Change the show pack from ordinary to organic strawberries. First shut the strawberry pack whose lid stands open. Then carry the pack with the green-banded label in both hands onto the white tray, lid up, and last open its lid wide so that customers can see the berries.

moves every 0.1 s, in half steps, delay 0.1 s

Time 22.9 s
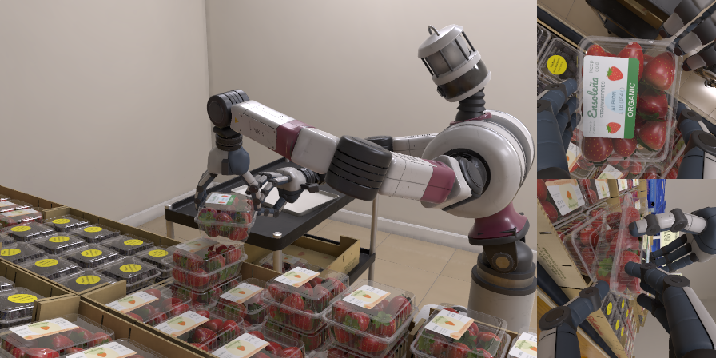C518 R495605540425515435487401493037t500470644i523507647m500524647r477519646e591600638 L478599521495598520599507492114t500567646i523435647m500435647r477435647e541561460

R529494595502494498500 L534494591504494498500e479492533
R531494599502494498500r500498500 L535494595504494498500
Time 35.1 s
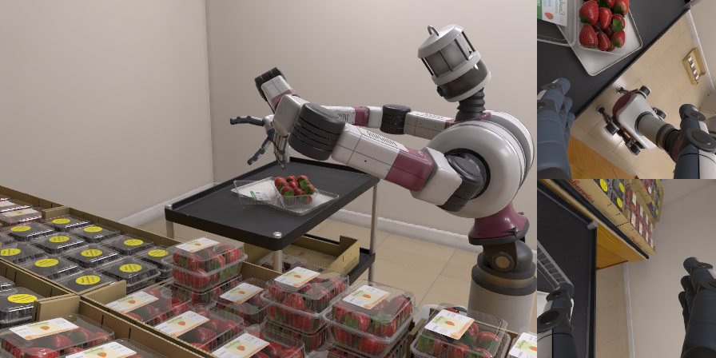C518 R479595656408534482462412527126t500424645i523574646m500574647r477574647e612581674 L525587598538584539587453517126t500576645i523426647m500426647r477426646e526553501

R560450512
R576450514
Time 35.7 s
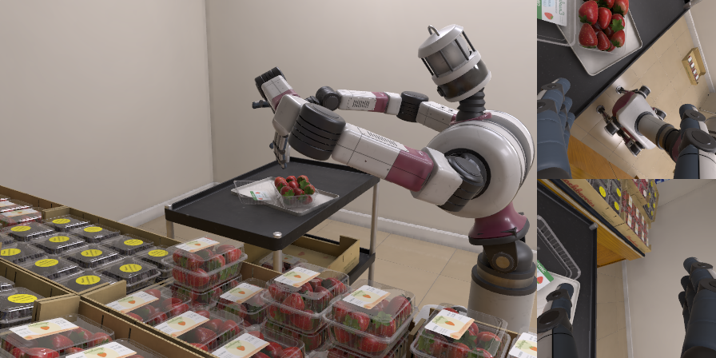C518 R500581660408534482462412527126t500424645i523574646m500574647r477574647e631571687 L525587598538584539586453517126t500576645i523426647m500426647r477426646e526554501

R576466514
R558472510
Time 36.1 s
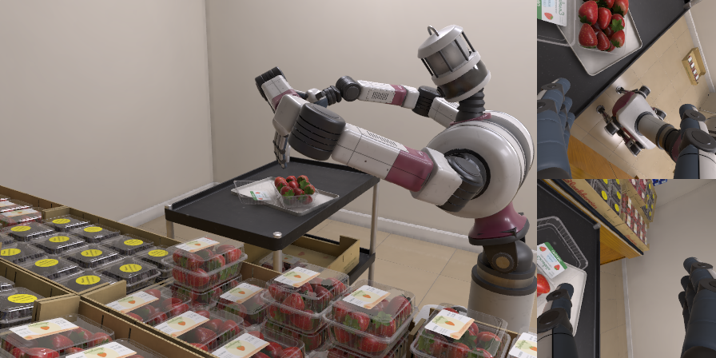C518 R517573663408534482462412527126t500424645i523574646m500574647r477574647e646568693 L526587598538584539587453517126t500576645i523426647m500426647r477426646e526554501

hold
hold
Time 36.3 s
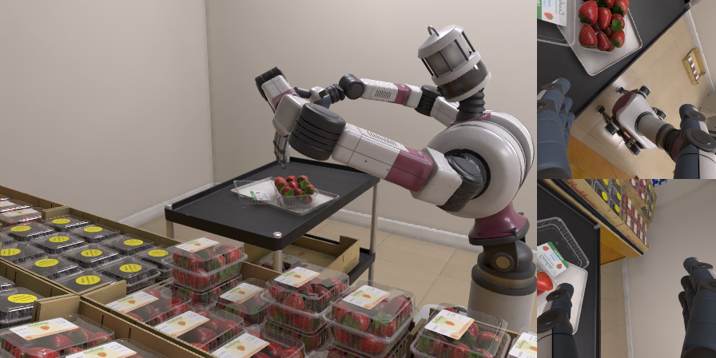C518 R518572663408534482462412527126t500424645i523574646m500574647r477574647e647568693 L526587598538584539587453517126t500576645i523426647m500426647r477426646e526554501

hold
hold
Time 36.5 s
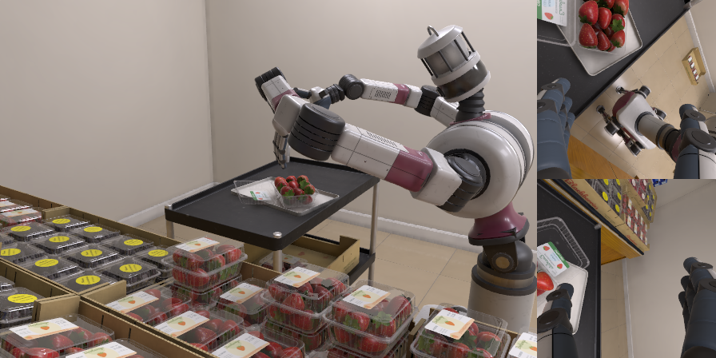C518 R518572663408534482462412527126t500424645i523574646m500574647r477574647e648568693 L525587598538584539587453517126t500576645i523426647m500426647r477426646e526554501

hold
hold
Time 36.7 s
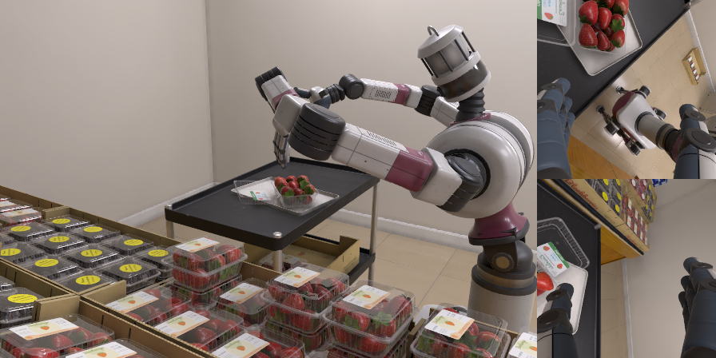C518 R518572663408534482462412527126t500424645i523574646m500574647r477574647e647568693 L526587598538584539587453517126t500576645i523426647m500426647r477426646e526554501

hold
hold
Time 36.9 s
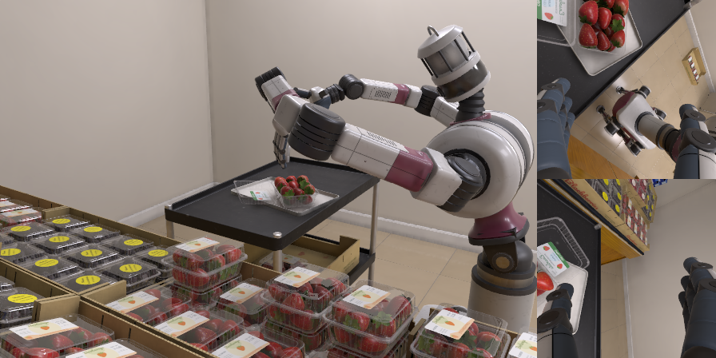C518 R518572663408534482462412527126t500424645i523574646m500574647r477574647e647568693 L525587598538584539587453517126t500576645i523426647m500426647r477426646e526554501

hold
hold
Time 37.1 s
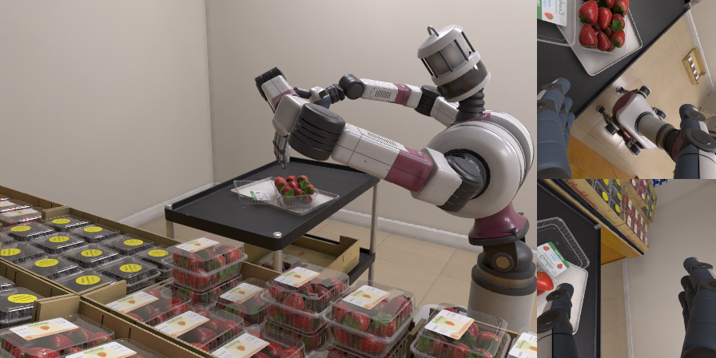C518 R518572663408534482462412527126t500424645i523574646m500574647r477574647e647568693 L525587598538584539587453517126t500576645i523426647m500426647r477426646e526554501

done
